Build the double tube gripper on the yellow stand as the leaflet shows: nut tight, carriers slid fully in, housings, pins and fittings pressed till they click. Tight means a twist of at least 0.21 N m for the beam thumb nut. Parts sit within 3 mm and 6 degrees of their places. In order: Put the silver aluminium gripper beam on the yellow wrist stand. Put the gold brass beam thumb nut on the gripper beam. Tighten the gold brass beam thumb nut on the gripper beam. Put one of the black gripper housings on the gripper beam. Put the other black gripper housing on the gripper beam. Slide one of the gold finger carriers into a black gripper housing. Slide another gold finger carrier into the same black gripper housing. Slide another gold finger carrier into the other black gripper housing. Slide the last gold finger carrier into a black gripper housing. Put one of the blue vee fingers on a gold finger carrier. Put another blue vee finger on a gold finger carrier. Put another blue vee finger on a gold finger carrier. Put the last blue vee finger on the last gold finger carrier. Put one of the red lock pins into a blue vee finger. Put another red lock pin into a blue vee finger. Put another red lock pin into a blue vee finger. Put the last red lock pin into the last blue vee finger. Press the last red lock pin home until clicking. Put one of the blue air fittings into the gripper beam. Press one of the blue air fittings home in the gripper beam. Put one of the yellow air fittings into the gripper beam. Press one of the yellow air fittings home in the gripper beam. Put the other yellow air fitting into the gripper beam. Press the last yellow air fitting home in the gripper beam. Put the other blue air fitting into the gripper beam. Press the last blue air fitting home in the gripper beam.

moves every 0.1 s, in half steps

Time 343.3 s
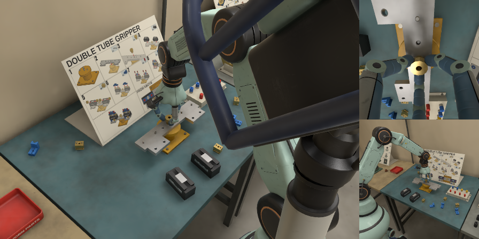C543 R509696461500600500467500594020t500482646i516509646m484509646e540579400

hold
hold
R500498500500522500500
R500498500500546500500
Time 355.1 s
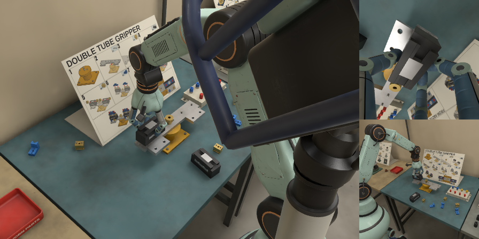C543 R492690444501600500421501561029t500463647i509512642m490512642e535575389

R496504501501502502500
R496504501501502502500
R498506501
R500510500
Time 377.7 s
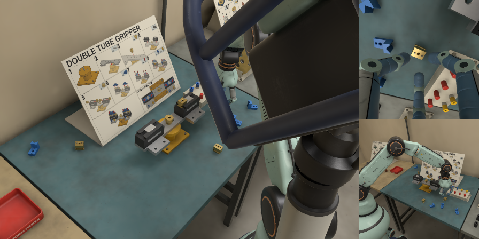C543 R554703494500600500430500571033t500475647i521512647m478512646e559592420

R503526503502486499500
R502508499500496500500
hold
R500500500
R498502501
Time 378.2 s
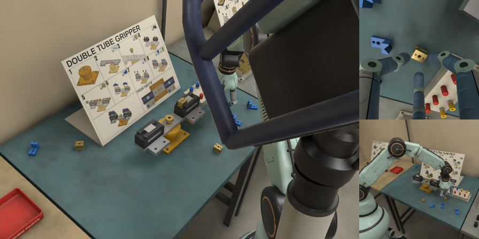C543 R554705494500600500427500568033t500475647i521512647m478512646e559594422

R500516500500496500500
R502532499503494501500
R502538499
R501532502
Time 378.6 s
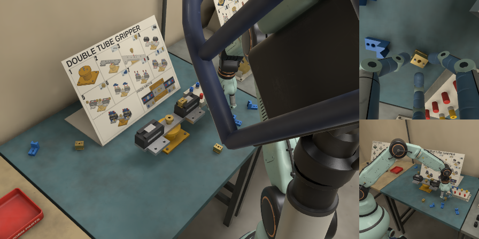C543 R554710494500600501425499567033t500475647i521512647m478512646e559596423

R500520500
hold
R500500500
Rt500505500i495498500m504498500
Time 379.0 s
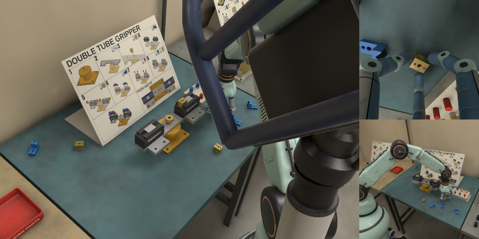C543 R554713494500600501425499566033t500475647i521512647m478512646e559597424

hold
Rt500505500i495497500
Rt500505500i495497500m504498500
Rt500505500i495497500m504498500
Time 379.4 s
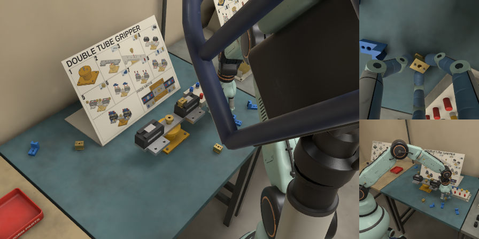C543 R554713494500600501425499566022t500482647i516509647m482510647e559598424

Rt500500499i499499499m501499500
Rt500503498i495497497m504498498
Rt500506497i490495495m508496496
Rt500509496i488494493m511494494
Rt500508497i488494494
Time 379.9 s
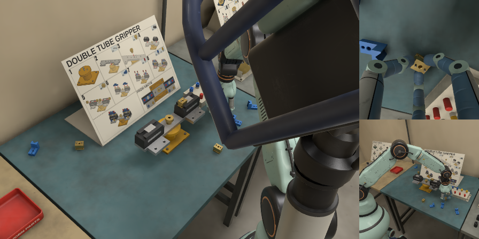C543 R554713494500600501425499566019t500484646i515508646m483509646e559598424

Rm511495495
Rt500506498i489495495m511496495
hold
R500498500
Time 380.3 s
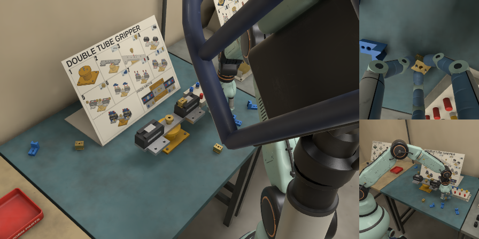C543 R554713494500600501425499566018t500485646i515508646m483508646e559598424

R500490500
R500478500500496500500
R497462499500478500500
R494446500500456500500i488496494m512497495
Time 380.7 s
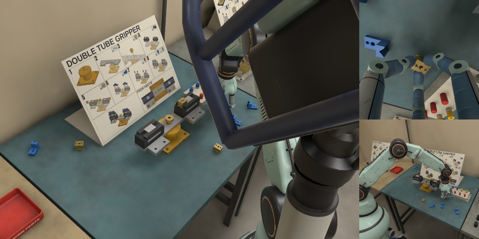C543 R554708494500600501421499561018t500485646i515508646m484508646e559595423

R485438499500434500500
R478436497500416500500
R472440496500408500500
R465444496500404500500
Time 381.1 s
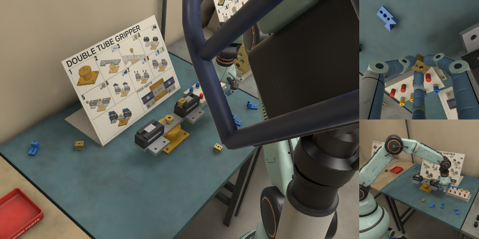C543 R550695493500600501400500507017t500485646i515508646m484509646e557589417

R459448496497404499500
R455452498497404499500
R448460496500410500500
R448466494501420502500
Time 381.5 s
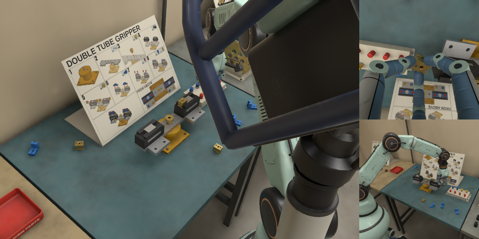C543 R540685493500600500419500441017t500485646i515508646m484509646e554586414

R456484493498442501500
R470504497498464501500t500504498m513497495
R483508499500484500500
hold
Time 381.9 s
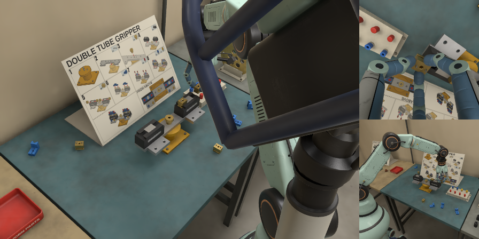C543 R533684492500600500441500419018t500485646i515508646m484509646e551587413

Ri487497494m513497494
hold
Rt500503498m512497494
Rm512497495
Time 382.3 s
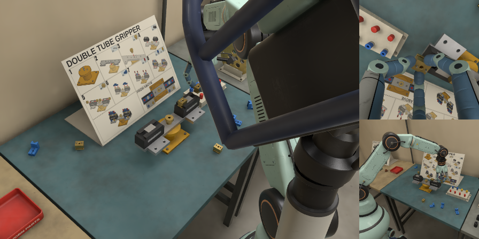C543 R533683492500600500441500419018t500485645i515508646m484509646e551587413

R500502500
R499506498t500503499
R501508496500502500500
R501508496m513497494
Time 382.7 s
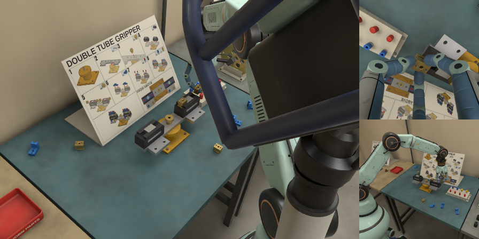C543 R533684491500600500441500419018t500485645i515508646m484509646e551587413

R499508498500502500500
R498508501
R497506499m512498495
R496502495
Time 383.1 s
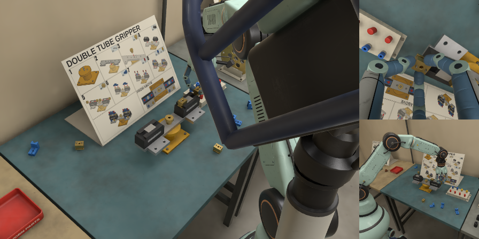C543 R533686491500600500440500420018t500485645i515508646m484509646e550587414

R493500492i487498495
R493500490
R493502490t500502499
R493502492
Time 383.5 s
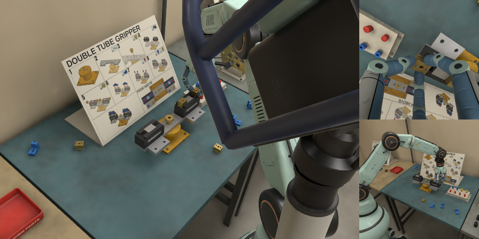C543 R531686489500600500440500420018t500485645i515509646m484509646e550586412

R493500492
R493500492
R493502492i486498494
R493502492
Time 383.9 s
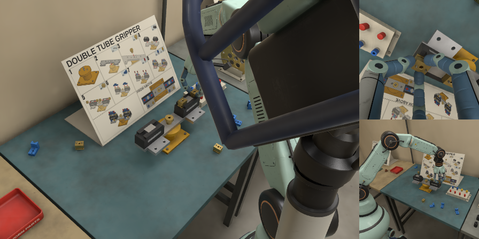C543 R530686487500600500440500420018t500485646i515508646m484509646e549585411

R493500490
R493500490
hold
R497502497
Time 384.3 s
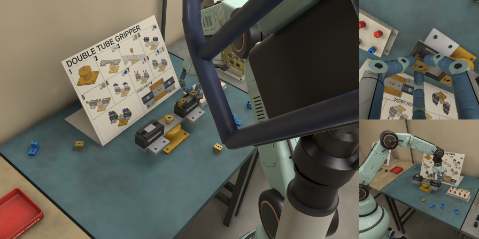C543 R529686486500600500440500420018t500484646i515508646m484509646e549584410

hold
Rm513498494
hold
Rt500501499i493499497m507499497
R500498500t500501500i499500500m500500501
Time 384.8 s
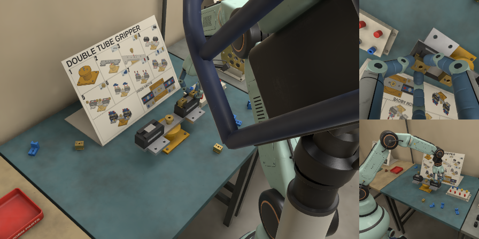C543 R529686486500600500440500420019t500484646i515508646m484508645e549584410

Rt500498500i502501500m498502500
R500498500t500496500i503503500m497502500
R500494500
R500486500
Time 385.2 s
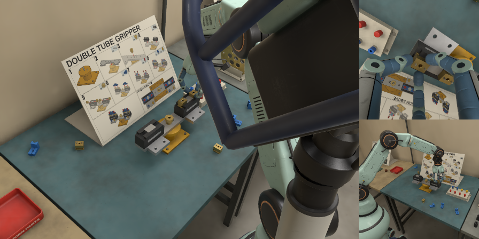C543 R529685486500600500440500420025t500480646i518510646m481510646e549584410

R503474495500508500500t500496500i503502500m498502500
R510460484500522500500i503502500
R522466464500542500500t500496501m498502501
R537492438500562500500
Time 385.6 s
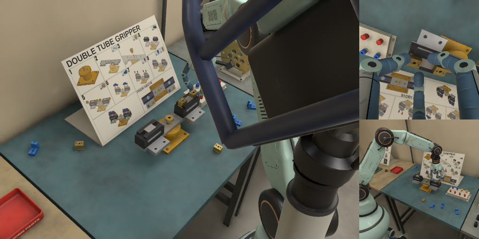C543 R531679482500600500427500431032t500476646i521512646m479512646e551579405

R545520425500576500500
R547540424500588500500
R544550427499592498500
R543556430497594499500
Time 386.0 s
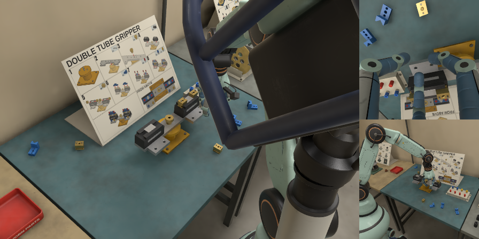C543 R542688464500600501400500496033t500475647i521512646m478512647e554572396

R541562432498592501500
R539570433500586500500
R534566443499568498500
R523552461499546498500
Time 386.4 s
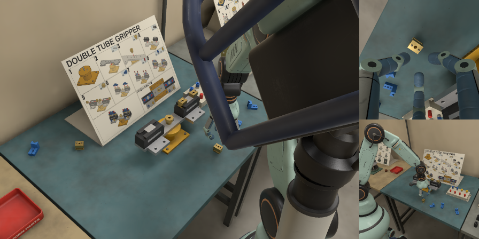C543 R550702451500600500414500551033t500475647i521512646m478512647e556571396

R512536479500524500500
R504516492498508501500
hold
R500500500500500500500
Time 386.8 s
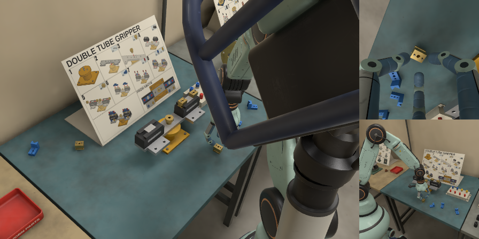C543 R551705449500600500418500557033t500475647i521512646m478512647e556572398

R500500500
hold
R500508500
R502524499499498498500
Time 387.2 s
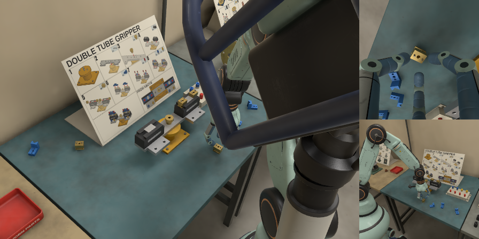C543 R551706449500600500418500557033t500475647i521512646m478512647e556572398

R504536501
R503536501
R500526500
R500512500
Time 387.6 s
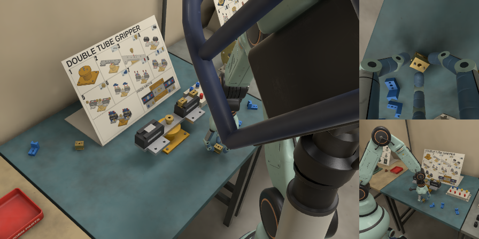C543 R551713449501600500418501557033t500475647i521512646m478512647e555576403

hold
hold
Rt500505500i496498500m505498500
hold
Rt500505500i496498500m505497500
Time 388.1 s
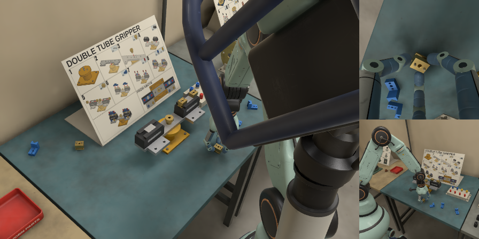C543 R552713449501600500418500557027t500479647i519511646m481511647e555576403

Rt500505500i496498500m505497500
Rt500505500i496498500m505497500
Rt500501499i499499499m502499499
Rt500503498i495497497m506497497
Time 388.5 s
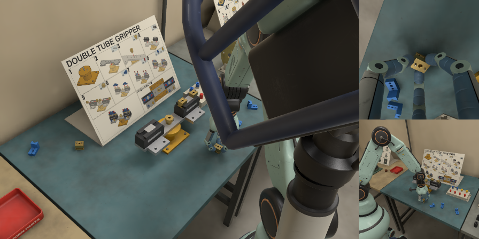C543 R552713449501600500418500557022t500482647i517510647m484509648e555576403

Rt500506496i490494495m510495494
Rt500508497i488494495m511494494
Rt500507497i489495495
hold
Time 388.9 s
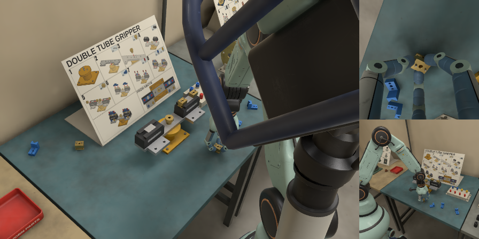C543 R552713449501600500418500557018t500484646i516508646m485508646e555576403

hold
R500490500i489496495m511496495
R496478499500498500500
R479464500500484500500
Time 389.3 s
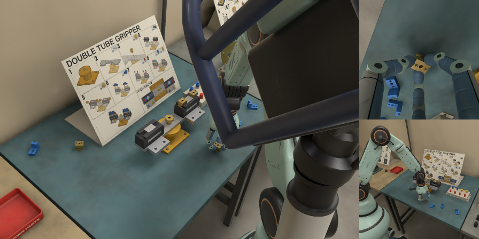C543 R551711449501600500417500556018t500484645i516509646m485508646e555575402

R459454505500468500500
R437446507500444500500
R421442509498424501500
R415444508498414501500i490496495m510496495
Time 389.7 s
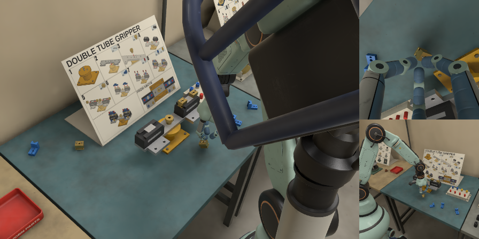C543 R539700450501600500402501520005t500489643i509506643m492505643e552571394

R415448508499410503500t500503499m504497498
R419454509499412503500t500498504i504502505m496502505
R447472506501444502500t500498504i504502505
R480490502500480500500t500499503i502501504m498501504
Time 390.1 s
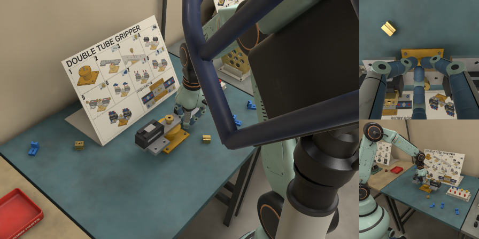C543 R523690452500600500406500465005t500489645i510506644m492505645e548570391

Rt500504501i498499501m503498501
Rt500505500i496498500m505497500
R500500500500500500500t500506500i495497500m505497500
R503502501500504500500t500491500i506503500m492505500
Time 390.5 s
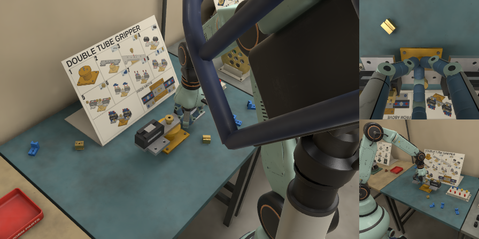C543 R522690452501600500408501462001t500492647i508505647m493504648e547571391

R514506506500518500500t500478499i518510500m481511499
R531512511500536500500t500477499i519511500m480511499
R541518516500558500500
R546522519502576499500m493504500
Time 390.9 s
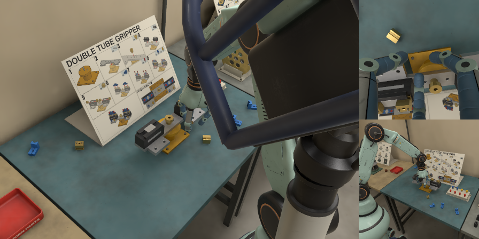C543 R528692454500600500401500487043t500470647i525514647m475514647e549571393

R546524519502584499500
R546526519500588500500
R545530517500584500500
R539534517502576499500
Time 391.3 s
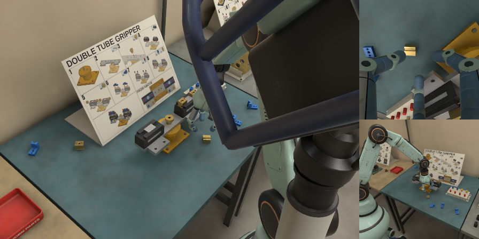C543 R538698458500600500413500549048t500468647i527516647m473516647e552574398

R526532510502554499500
R516526505500532500500
R507512502500514500500
hold
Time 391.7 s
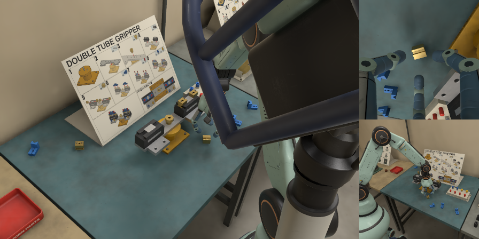C543 R542704460500600500430500572048t500468647i528516647m473516647e552576402

hold
R500494500500482500500
R500488500500462500500
R500482500503438501500
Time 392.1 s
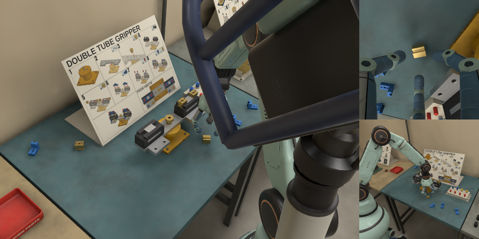C543 R542703460500600500424500565048t500468647i528516647m473516647e553576401

R500480500503418501500
R500480500502410499500
R501480502504406499500
R501482502504406499500
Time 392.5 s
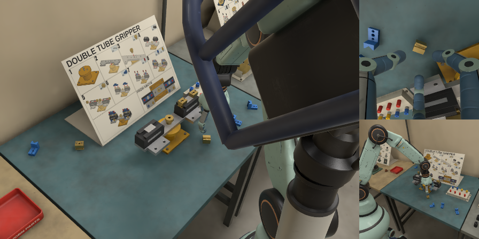C543 R542698460499600502400499501048t500468647i528516647m473516647e553573398

R501484502504406499500
R501492504502416499500
R502500506501426497500
R500508506503420497500
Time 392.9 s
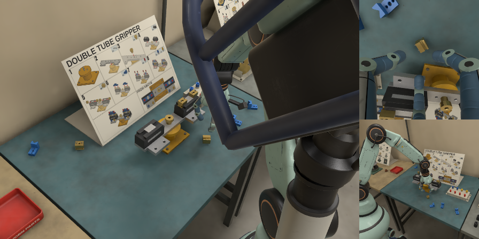C543 R542696461499600504419501442048t500468647i528516647m473516647e554572397

R499516504503410497500
R501520504503412497500
R501520504504422499500
R501522504504444499500
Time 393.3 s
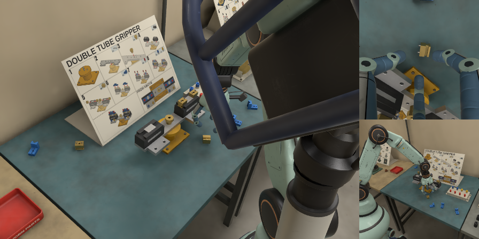C543 R542700462498600505469504405048t500468647i528516647m473516647e554574399

R501524504502470499500
R499530504500488500500
R499534504
R501524502
